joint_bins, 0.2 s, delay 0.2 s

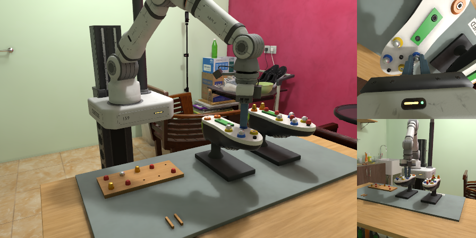R joints -15 41 83 0 56 -26, 654 165 184, -1 0 -100, -66 75 1, 15. Torso joints 541. Base. Camera 1236 -423 445, -82 49 -30, 52 85 -2

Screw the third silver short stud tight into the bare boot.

128 128 128 128 128 210 0 128 128 128 128
